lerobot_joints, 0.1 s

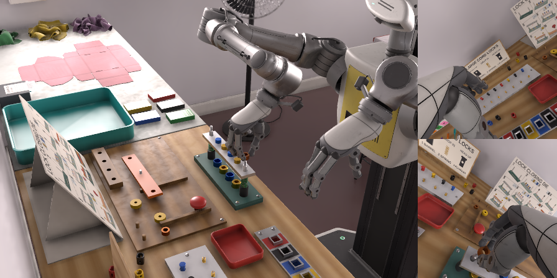R joints 100 46 -72 116 -109 93 -85, 518 -21 153, 0 0 -100, 100 -7 0, 13, tips 16 33 134, 26 61 135, 7 64 135, -12 46 60. L joints 76 93 -38 134 90 -87 63, 518 320 296, 0 0 -100, -100 0 0, 104, tips 9 10 133, 25 -112 135, 7 -113 135, -11 -113 131. Torso joints 573. Base. Camera 1088 926 882, -37 -76 -53, -90 44 0
{"right_j1.pos": 100.2, "right_j2.pos": 45.6, "right_j3.pos": -71.6, "right_j4.pos": 115.7, "right_j5.pos": -108.6, "right_j6.pos": 92.9, "right_j7.pos": -85.3, "right_grip.pos": 13, "right_thumb_x.pos": 15.7, "right_thumb_y.pos": 33.1, "right_thumb_z.pos": 133.9, "right_index_x.pos": 25.6, "right_index_y.pos": 61.0, "right_index_z.pos": 135.5, "right_middle_x.pos": 6.5, "right_middle_y.pos": 64.4, "right_middle_z.pos": 135.0, "right_ring_x.pos": -11.6, "right_ring_y.pos": 46.3, "right_ring_z.pos": 60.2, "left_j1.pos": 76.0, "left_j2.pos": 92.6, "left_j3.pos": -38.2, "left_j4.pos": 133.8, "left_j5.pos": 90.1, "left_j6.pos": -87.3, "left_j7.pos": 63.2, "left_grip.pos": 100, "left_thumb_x.pos": 8.8, "left_thumb_y.pos": 9.9, "left_thumb_z.pos": 133.1, "left_index_x.pos": 24.9, "left_index_y.pos": -112.5, "left_index_z.pos": 134.8, "left_middle_x.pos": 6.5, "left_middle_y.pos": -112.6, "left_middle_z.pos": 135.3, "left_ring_x.pos": -11.4, "left_ring_y.pos": -113.1, "left_ring_z.pos": 131.3, "t1.pos": 572.8, "forward.pos": 0.0, "left.pos": 0.0, "turn_left.pos": 0.0}

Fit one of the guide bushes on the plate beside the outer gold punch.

{"right_j1.pos": 100.3, "right_j2.pos": 45.5, "right_j3.pos": -71.7, "right_j4.pos": 115.8, "right_j5.pos": -108.8, "right_j6.pos": 92.9, "right_j7.pos": -85.1, "right_grip.pos": 0, "right_thumb_x.pos": 14.7, "right_thumb_y.pos": 42.6, "right_thumb_z.pos": 131.0, "right_index_x.pos": 24.6, "right_index_y.pos": 56.1, "right_index_z.pos": 133.6, "right_middle_x.pos": 6.0, "right_middle_y.pos": 60.3, "right_middle_z.pos": 133.0, "right_ring_x.pos": -11.6, "right_ring_y.pos": 46.3, "right_ring_z.pos": 60.2, "left_j1.pos": 76.0, "left_j2.pos": 92.6, "left_j3.pos": -38.2, "left_j4.pos": 133.8, "left_j5.pos": 90.1, "left_j6.pos": -87.3, "left_j7.pos": 63.2, "left_grip.pos": 100, "left_thumb_x.pos": 8.8, "left_thumb_y.pos": 9.9, "left_thumb_z.pos": 133.1, "left_index_x.pos": 24.9, "left_index_y.pos": -112.5, "left_index_z.pos": 134.8, "left_middle_x.pos": 6.5, "left_middle_y.pos": -112.6, "left_middle_z.pos": 135.3, "left_ring_x.pos": -11.4, "left_ring_y.pos": -113.1, "left_ring_z.pos": 131.3, "t1.pos": 572.8, "forward.pos": 0.0, "left.pos": 0.0, "turn_left.pos": 0.0}
